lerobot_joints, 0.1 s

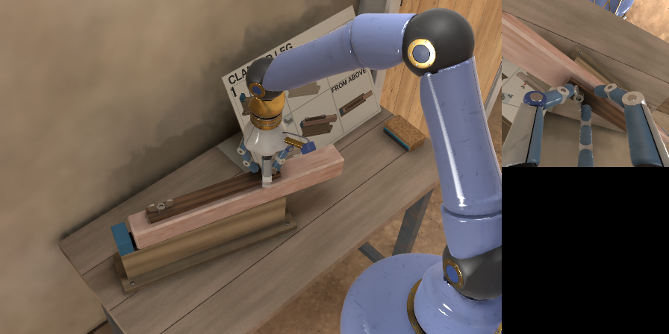R joints 21 30 28 105 -19 49 -62, 513 5 203, 0 0 -100, 21 98 0, 34, tips 0 -26 147, 21 12 146, -20 13 147. Torso joints 584. Base. Camera -43 581 1153, 47 -45 -76, -70 -71 -1
{"j1.pos": 21.4, "j2.pos": 30.4, "j3.pos": 28.2, "j4.pos": 104.7, "j5.pos": -18.6, "j6.pos": 49.3, "j7.pos": -61.9, "grip.pos": 24, "thumb_x.pos": 0.0, "thumb_y.pos": -26.5, "thumb_z.pos": 147.4, "index_x.pos": 21.0, "index_y.pos": 12.3, "index_z.pos": 146.2, "middle_x.pos": -20.1, "middle_y.pos": 12.9, "middle_z.pos": 146.7, "t1.pos": 584.0, "forward.pos": 0.0, "left.pos": 0.0, "turn_left.pos": 0.0}

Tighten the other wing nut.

{"j1.pos": 17.3, "j2.pos": 29.9, "j3.pos": 23.3, "j4.pos": 104.0, "j5.pos": -15.2, "j6.pos": 48.6, "j7.pos": -42.4, "grip.pos": 24, "thumb_x.pos": 0.0, "thumb_y.pos": -23.5, "thumb_z.pos": 146.4, "index_x.pos": 21.9, "index_y.pos": 12.3, "index_z.pos": 146.5, "middle_x.pos": -22.8, "middle_y.pos": 12.6, "middle_z.pos": 146.7, "t1.pos": 583.6, "forward.pos": 0.1, "left.pos": 0.1, "turn_left.pos": 0.0}
